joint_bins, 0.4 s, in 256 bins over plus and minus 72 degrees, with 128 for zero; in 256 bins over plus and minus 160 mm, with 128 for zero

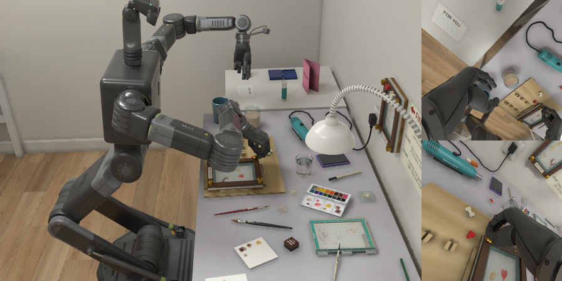R joints 80 21 -94 112 36 -89 95, 457 -8 53, 0 0 -100, 100 -4 0, 0, tips 23 48 120, 24 57 125, 6 51 122, -10 43 56, -22 42 51. L joints 116 79 -109 87 119 -90 92, 422 401 201, -9 -88 -47, -5 -47 88, 23, tips 15 -27 124, 24 -66 125, 6 -66 125, -10 -40 66, -21 -39 59. Torso joints 233. Base. Camera 381 -1607 1117, -5 85 -53, 100 3 -5

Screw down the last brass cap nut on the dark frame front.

128 128 128 128 128 128 128 27 125 100 139 131 147 133 129 146 134 128 126 133 128 127 132 128 128 128 128 128 128 128 62 128 128 128 128 128 128 128 128 128 128 128 128 128 128 128 128 128 128 128
